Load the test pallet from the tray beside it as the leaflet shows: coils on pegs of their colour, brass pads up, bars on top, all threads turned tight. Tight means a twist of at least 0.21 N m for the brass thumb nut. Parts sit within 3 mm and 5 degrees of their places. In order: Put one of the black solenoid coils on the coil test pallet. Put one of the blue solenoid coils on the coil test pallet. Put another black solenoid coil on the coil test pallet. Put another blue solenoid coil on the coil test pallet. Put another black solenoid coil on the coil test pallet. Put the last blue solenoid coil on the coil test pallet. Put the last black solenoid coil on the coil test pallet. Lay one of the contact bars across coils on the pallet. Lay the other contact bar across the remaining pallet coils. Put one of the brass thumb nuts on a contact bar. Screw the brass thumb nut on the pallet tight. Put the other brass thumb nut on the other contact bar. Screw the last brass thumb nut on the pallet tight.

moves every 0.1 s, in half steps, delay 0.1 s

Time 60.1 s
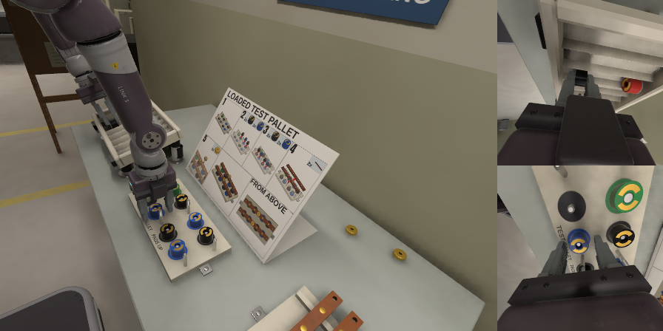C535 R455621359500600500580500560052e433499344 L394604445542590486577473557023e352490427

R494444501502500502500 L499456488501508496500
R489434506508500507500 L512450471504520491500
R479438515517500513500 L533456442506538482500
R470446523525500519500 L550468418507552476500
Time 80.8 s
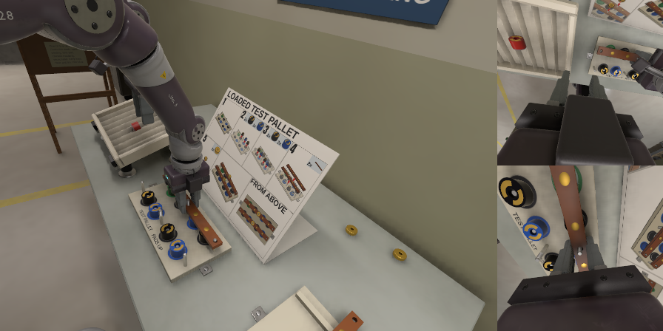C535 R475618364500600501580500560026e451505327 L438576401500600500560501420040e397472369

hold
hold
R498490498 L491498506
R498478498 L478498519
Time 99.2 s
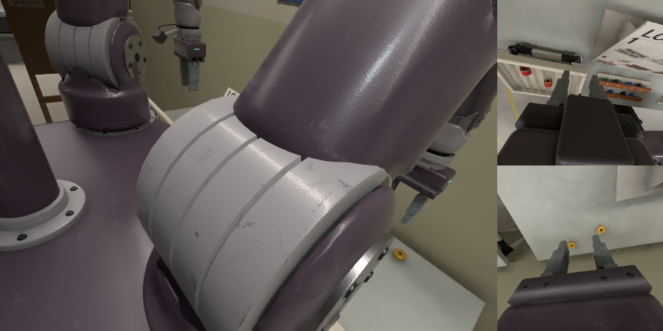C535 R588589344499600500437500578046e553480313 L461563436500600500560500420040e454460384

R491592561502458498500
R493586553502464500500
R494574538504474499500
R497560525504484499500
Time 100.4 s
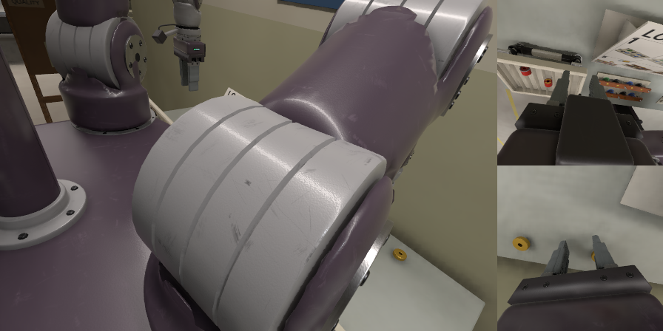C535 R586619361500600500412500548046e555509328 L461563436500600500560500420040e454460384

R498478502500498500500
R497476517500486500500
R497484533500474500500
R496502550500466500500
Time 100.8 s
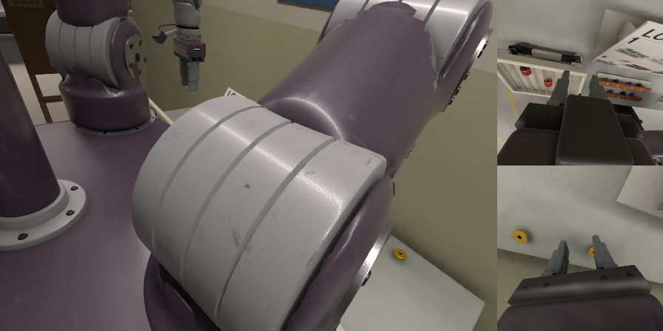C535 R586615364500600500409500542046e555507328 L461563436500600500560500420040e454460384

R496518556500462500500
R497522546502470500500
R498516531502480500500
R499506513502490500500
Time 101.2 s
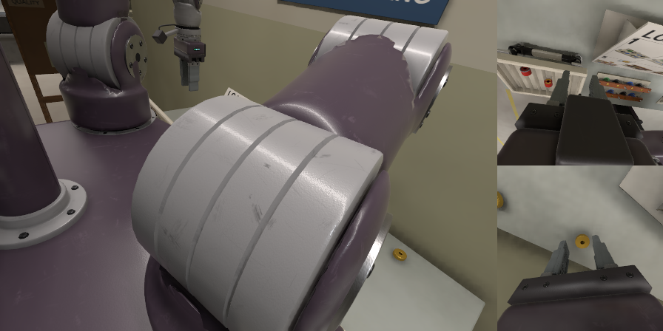C535 R585619375500600500402500519046e553516333 L461563436500600500560500420040e454460384

R498500500
hold
hold
hold
R497504497
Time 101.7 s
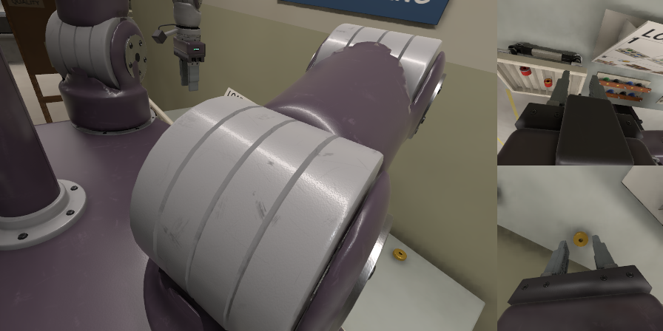C535 R585619376500600500401500516046e552518333 L461563436500600500560500420040e454460383

R497510497
R497518495
R497524497
R499522496
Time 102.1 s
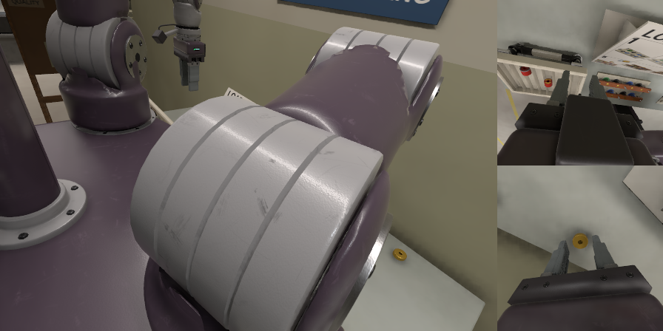C535 R585622376500600500401500516046e552520333 L461563436500600500560500420040e454460383

R499514496
R500504498
hold
hold
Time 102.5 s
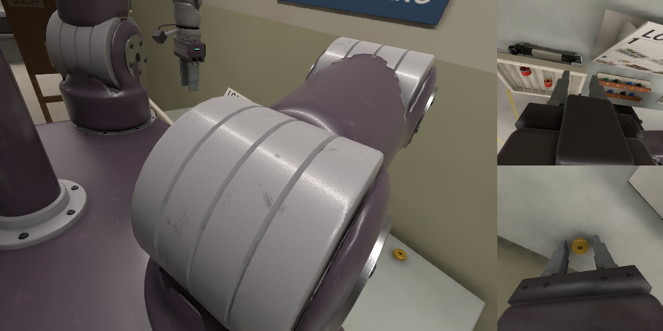C535 R585626376500600500401500516046e552524333 L461563436500600500560500420040e454460383

R499498496500500500460
R499500496500500500460
R500500498500500500471
hold
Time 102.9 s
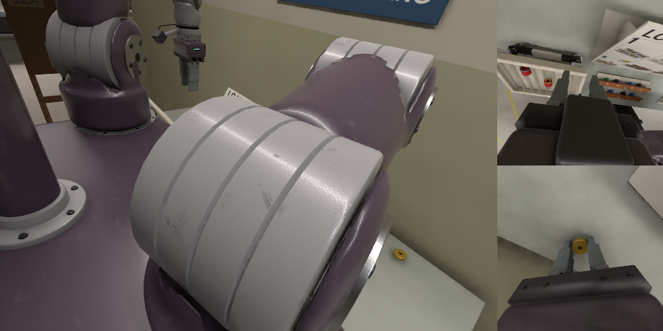C535 R585626376500600500401500516029e552524333 L461563436500600500560500420040e454460383

R500496498
R499488496500498500500
R500474492500496500500
R503458475500482500500
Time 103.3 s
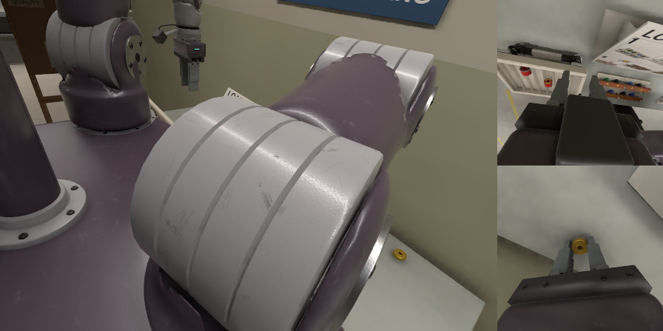C535 R585625376500600500401500515029e552523333 L461563436500600500560500420040e454460384

R504446454500466500500
R509442427500444500500
R512446401498424502500
R513450389498412502500
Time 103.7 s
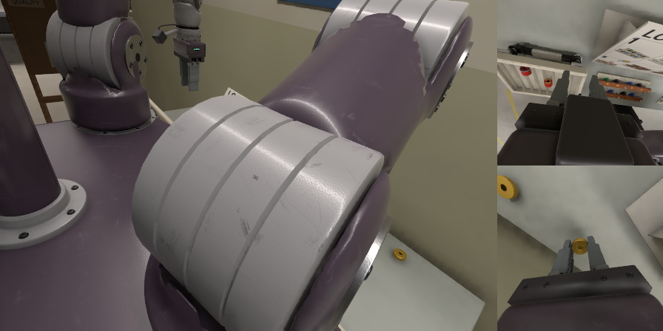C535 R586616370501600501400501497029e554507329 L461563436500600500560500420040e454460383

R513452387498412500500
R511456397498420500500
R510462412498432500500 L500498498
R509474435498448500500
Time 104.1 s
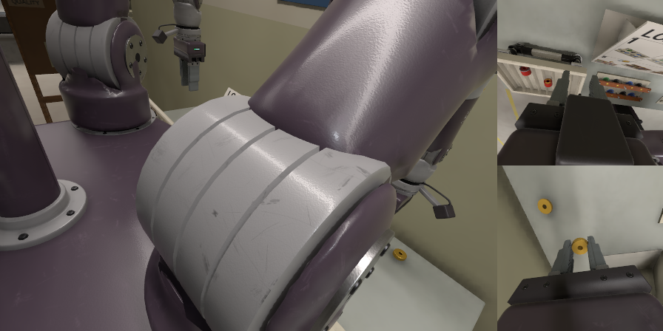C535 R588605344500600501426501432029e557491316 L461563436500600500560500420040e454460384

R505482456498464500500
R501490475498482500500
R502494489
R499498496500498500500
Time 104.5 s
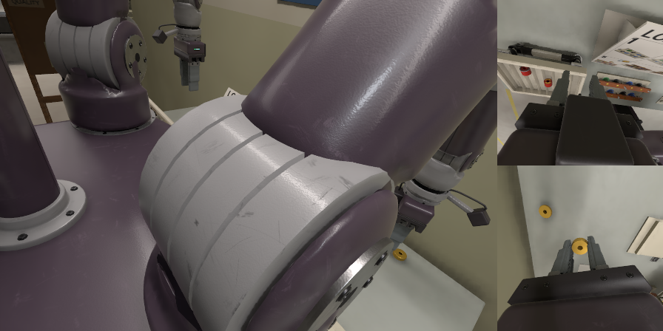C535 R589601334500600500448500415029e558486311 L461563436500600500560500420040e454460384

hold
hold
hold
B497501500
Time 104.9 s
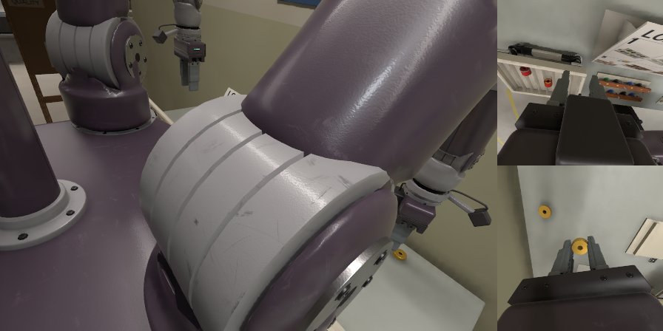C535 R589601334500600500449500414029e558486310 L461563436500600500560500420040e454460384

B487503500
B474506500
B461509500
B451511501
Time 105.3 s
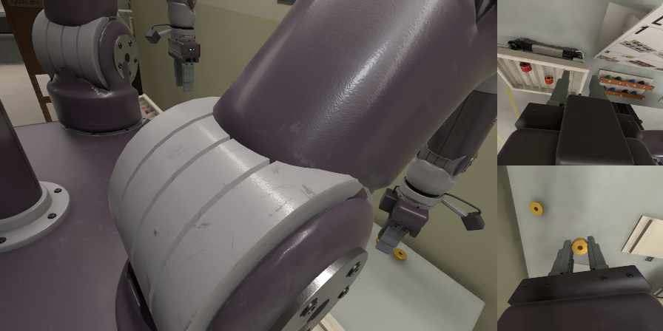C535 R583601331499600500449499414029e552485308 L455563433499600500560500420040e448460381

B445513501
B442514501
B442513500
B448512500
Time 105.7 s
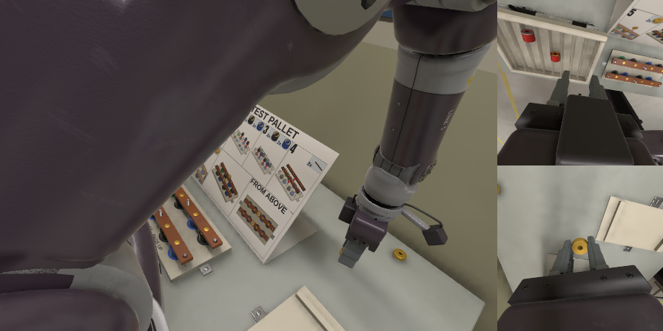C535 R559600321500600500449500414029e530485299 L430563422500600500561500420040e426460371

B455511501
B465508501
B478505500
hold
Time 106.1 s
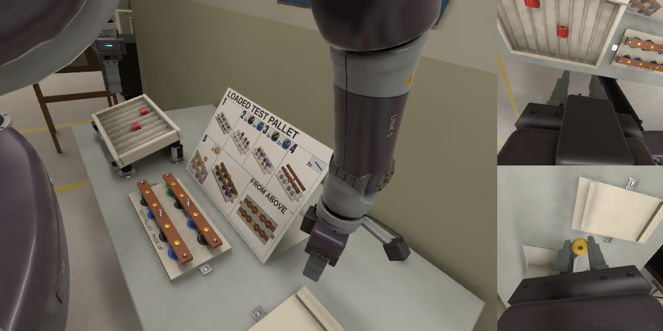C535 R543600314500600500449500414029e512486290 L414563415500600500561500420040e407460363

hold
hold
hold
hold
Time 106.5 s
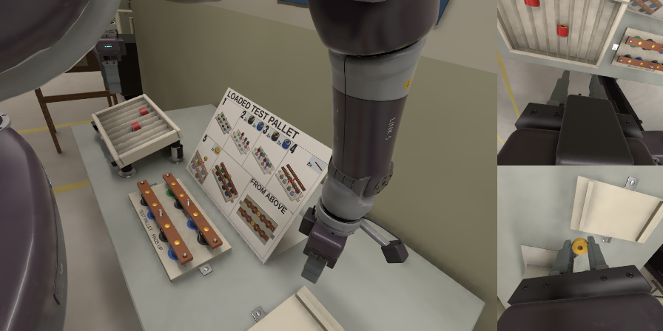C535 R542601314500600500449500414029e510486290 L414563415500600500561500420040e406460363

hold
hold
hold
hold
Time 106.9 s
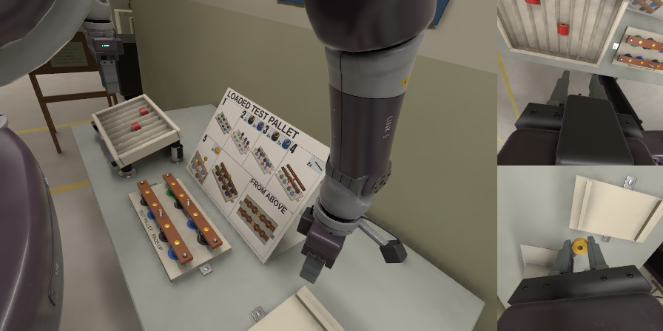C535 R541600313500600500449500414029e510485290 L412563414500600500561500420040e405460362

hold
R481498508500488500500
R460498525500472500500
R434500545500454500500
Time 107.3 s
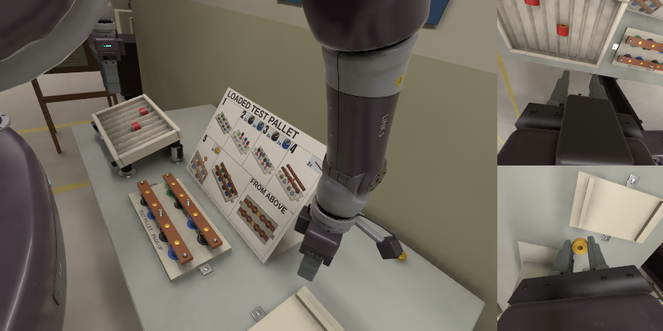C535 R540601314500600500452500412029e509485290 L413563415500600500561500420040e406460362

R413502562502438500500
R402502570502430502500
R401502572500430502500
R399502571500428502500
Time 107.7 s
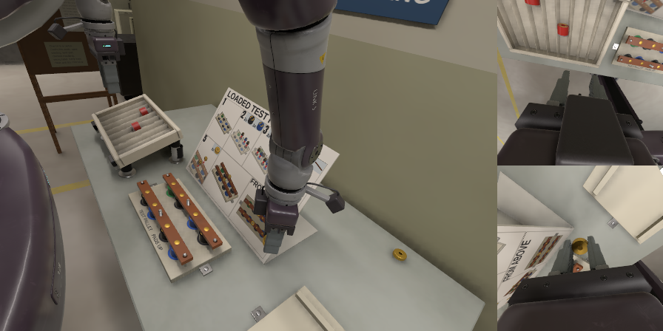C535 R520601329500600500500500400029e499484299 L413563415500600500561500420040e406460362

R400502568502428502500
R401502570502428502500
R401502572502428502500
R402502570502428502500
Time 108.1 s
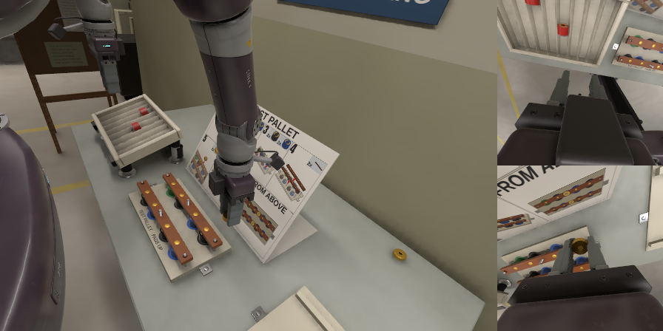C535 R499602345501600499552499415029e485486310 L413563415500600500561500420040e406460362

R406504565500432502500
R416508559500440502500
R432512547502450502500
R454514532502466502500
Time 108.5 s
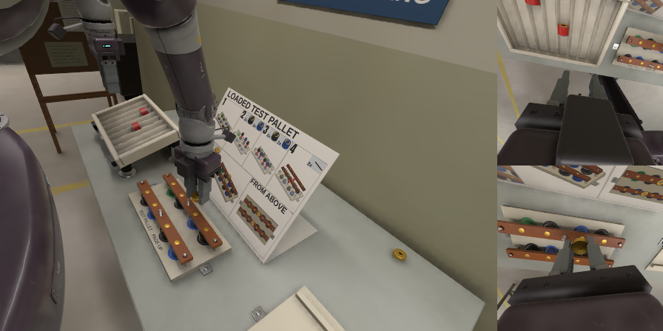C535 R480604360501600499586499448029e472491317 L412563415500600500561500420040e406460362

R472516520502480502500
R488514509502490502500
R496508501
hold
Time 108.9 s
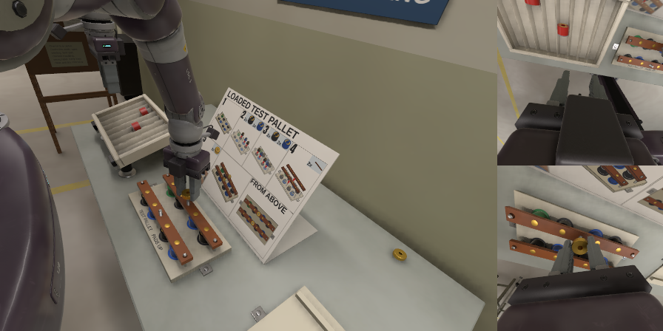C535 R475608364500600500592500461029e468495321 L413563415500600500561500420040e406460362

R499498496500500500500
R500498498
hold
hold
hold
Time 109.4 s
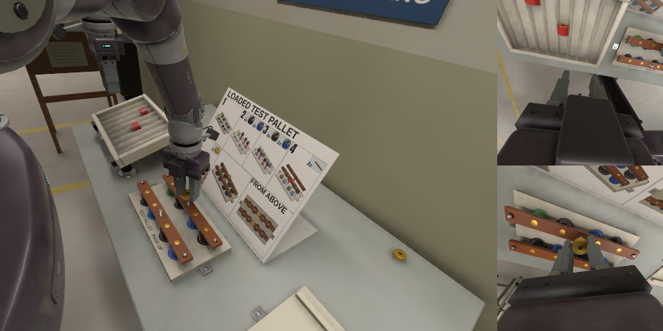C535 R474608364500600500592500461029e468496321 L413563415500600500561500420040e406460362

hold
R501500496
R501504496
R499508496
R500510498
R500510498
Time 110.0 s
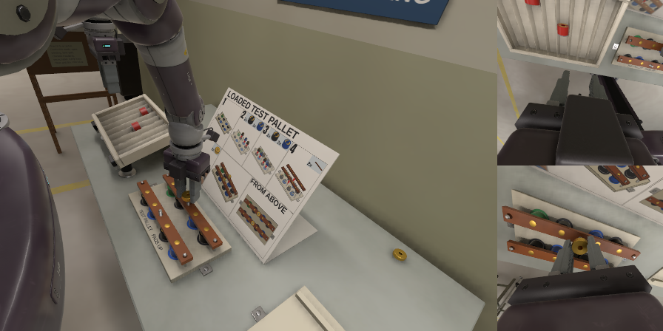C535 R475609364500600500592500461029e468497321 L413563415500600500561500420040e406460362

R500508498
R500508498500500500500
R500508498
R499506496
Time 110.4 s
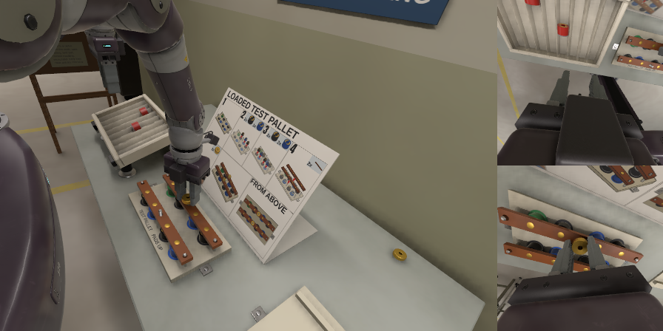C535 R475612364500600500592500461029e468499322 L413563415500600500561500420040e406460362

R499504496
hold
hold
R500502498500550500500
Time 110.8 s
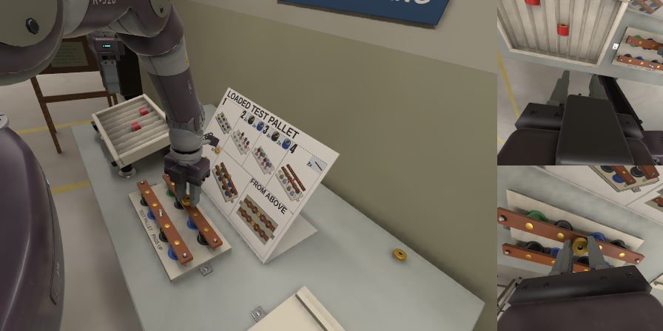C535 R475612364500600500592500461029e468500322 L413563415500600500561500420040e406460362

R500504498500600500500
R498504498500616500500
R498504500500618500500
R498504500500618500500
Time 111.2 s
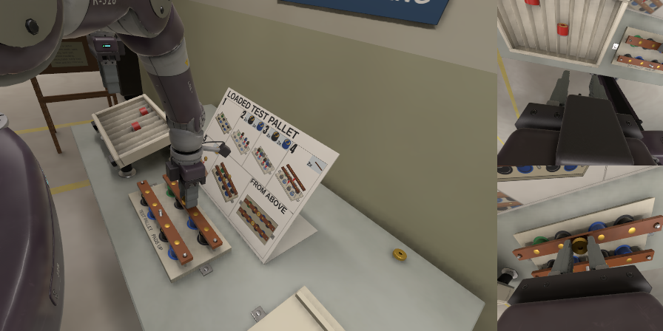C535 R475612364500600500555500416029e468500322 L413563415500600500561500420040e406460362

R498504502500618500500
R498504502500618500500
R499504504500620500500
R501504504500620500500
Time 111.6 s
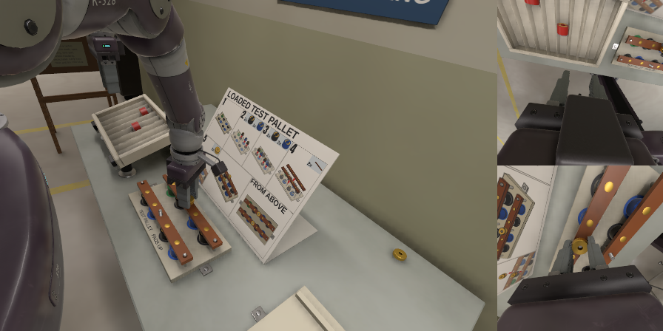C535 R475612364500600500458500409029e468500322 L413563414500600500561500420040e406460363

R501502504500618500500
R503502505500620500500
R503502505502618500500
R503502505502618500500
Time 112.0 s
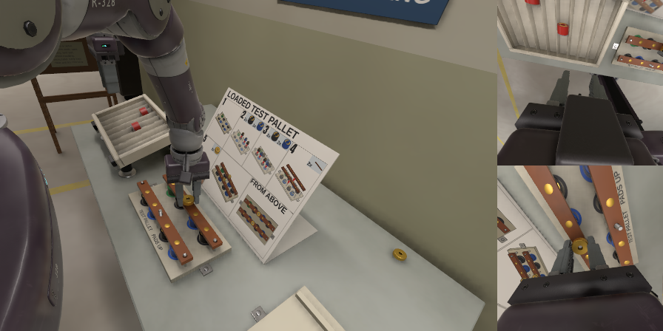C535 R475613363500600499403499476029e468500322 L412563414500600500561500420040e406460363

R505502505502620498500
R505502505502618498500
R507502503502618498500
R507502503502620498500
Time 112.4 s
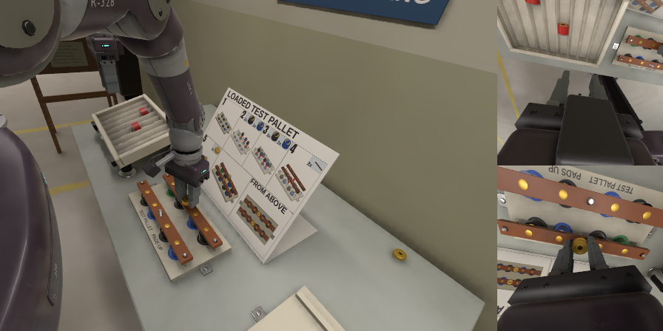C535 R474613363500600499414500551029e468500322 L412563414500600500561500420040e406460363

R506502501502620498500
R506502501502620498500
R506502499502620498500
R506502499500620498500
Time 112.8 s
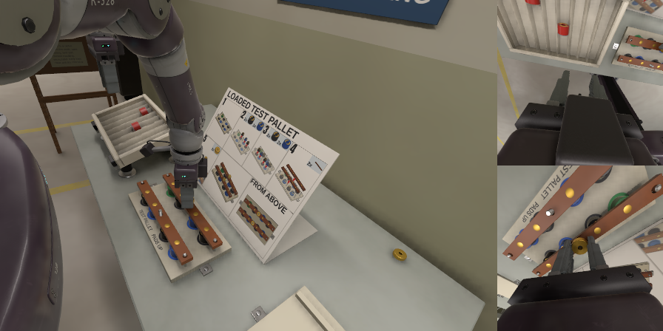C535 R474613364499600500498500600029e468500322 L412563415500600500561500420040e406460362

R506502499500618498500
R505502497500620498500
R503502497500618498500
R503502497500618498500
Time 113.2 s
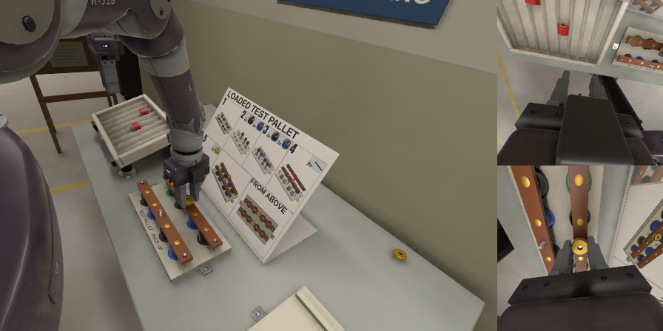C535 R474613364499600500577501563029e468500322 L412563415500600500561500420040e406460362

R502502498500610498500
R501502496500570498500
R501502496500524498500
hold
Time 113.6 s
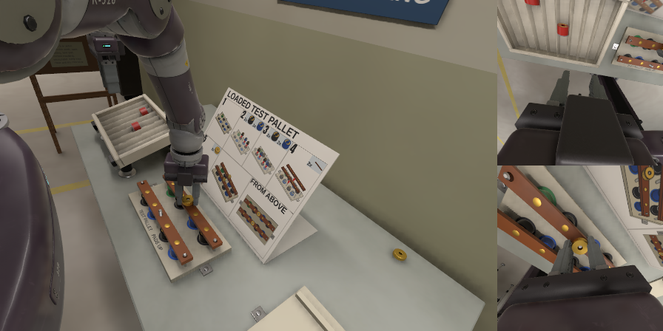C535 R474613364499600501600501505029e468500322 L413563415500600500561500420040e406460362

hold
R500498498500500500500
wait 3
R500498498500500500514
hold
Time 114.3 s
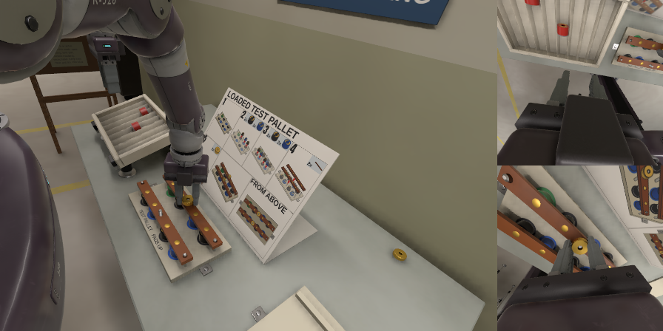C535 R474613364500600500600500505029e468500322 L413563415500600500561500420040e406460362

hold
hold
R499498496500496500500
R501500496500460500500
R501502496500414500500
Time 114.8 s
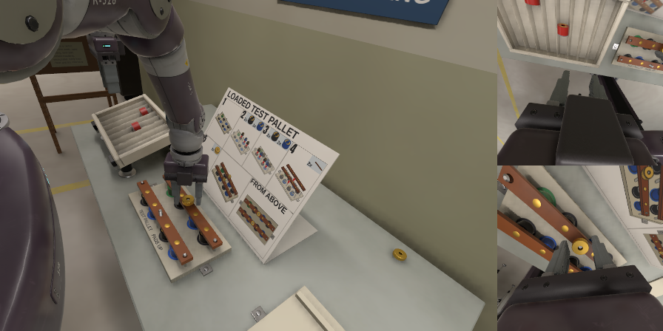C535 R474613364500600500600500506043e468500322 L413563415500600500561500420040e406460362

R501502496500388500500
R502500498500382500500
R500498498500382500500
R500498498500382502500
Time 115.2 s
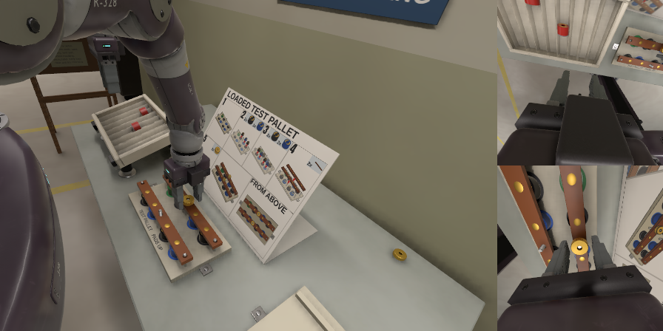C535 R475613364500600500568500573043e468500322 L413563415500600500561500420040e406460362

R500498498500382502500
R499498496500384500500
R499498496500384500500
R500500498500382502500
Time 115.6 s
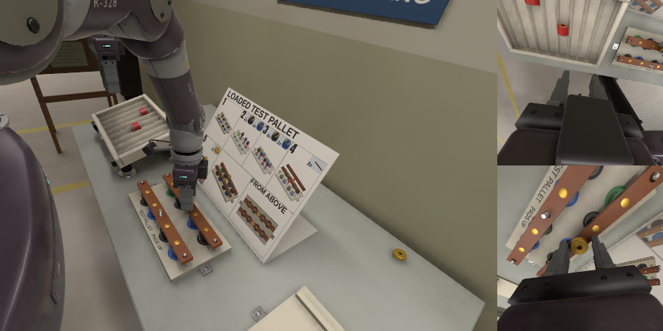C535 R475613364500600500486500599043e468500322 L413563415500600500561500420040e406460362

R502500498500382502500
R502498498500382500500
R500498498500382500500
R500498498500380502500
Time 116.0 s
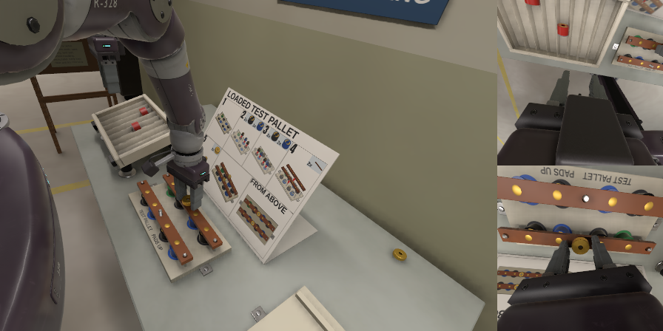C535 R475613364500600500414500551043e468501322 L413563415500600500561500420040e406460362

R500498498500382502500
R500498498500384500500
R502498498500382500500
R501498496500382500500
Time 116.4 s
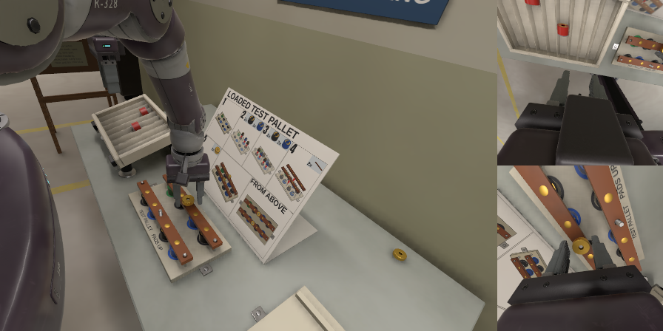C535 R475613364500600500407500463043e468501322 L413563415500600500561500420040e406460362

R499498496500382500500
R500498498500384502500
R500498498500382502500
R500498498500382500500
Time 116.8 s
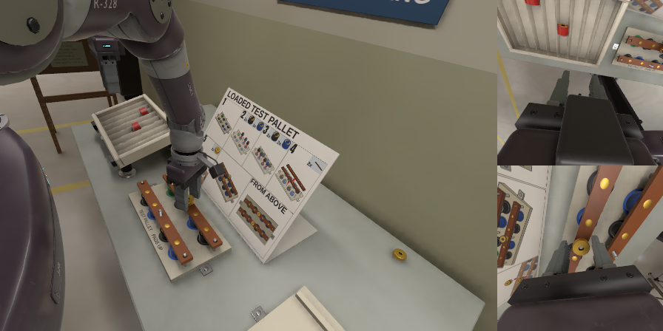C535 R475613364500600499470499404043e468501322 L413563415500600500561500420040e406460362

R500498498500382500500
R500498498500382502500
R502498498500384502500
R501498496500388502500
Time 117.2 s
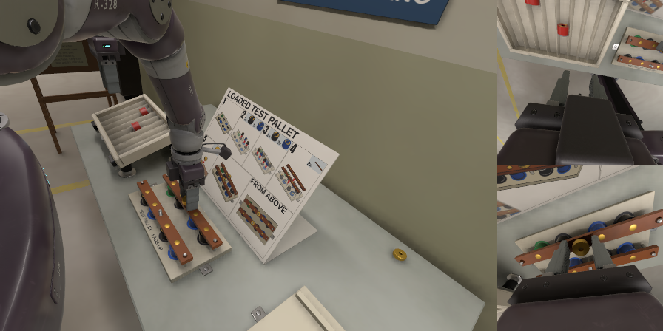C535 R475613364500600499557499418043e468501322 L413563415500600500561500420040e406460362

R499498496500424502500
R500498498502470500500
R500498498502494500500
hold
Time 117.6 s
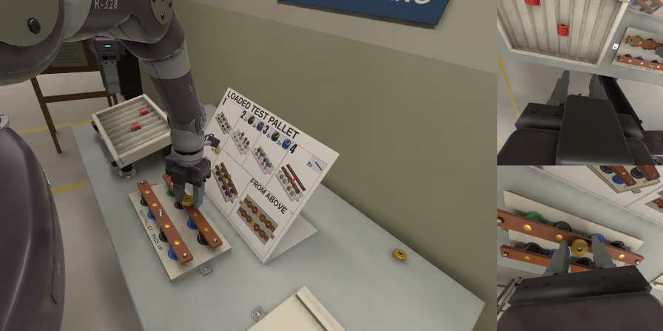C535 R475613364500600499592499462043e468501322 L413563415500600500561500420040e406460362

hold
R500498498500504500481
R500498498500514500500
R501498496500554500500
